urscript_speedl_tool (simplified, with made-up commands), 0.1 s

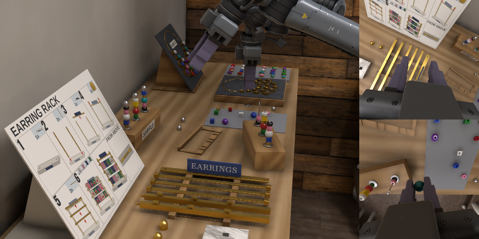R 216 495 1574, 0 100 0, 1 0 100, 19. L 41 328 1215, -57 82 -3, -5 -1 100, 40. Base. Camera 655, 0 36 93, 100 -1 0

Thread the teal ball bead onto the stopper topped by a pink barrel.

right: speedl(in_tool([-0.056, -0.197, -0.020, 0.02, -0.02, -0.07]), a=5)
right: rq_move(217)
left: speedl(in_tool([0.000, 0.000, 0.000, 0.00, 0.00, 0.00]), a=5)
left: rq_move(147)
set_base([0.000, 0.000, 0.00])
